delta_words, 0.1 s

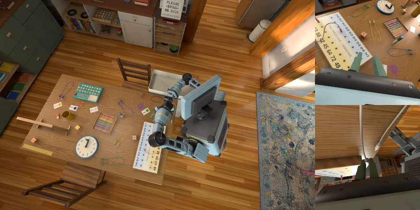R 163 1350 354, 7 71 -70, 99 0 10, 11. L -3 1172 299, -59 73 -35, -52 -1 86, 32. Base. Camera 1417, 3 94 34, 100 -4 0

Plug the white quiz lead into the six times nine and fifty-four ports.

R left 18 up 12 away 20 ccw 11 close 11 L right 59 down 22 away 12 ccw 15 tipright 1 B500500500
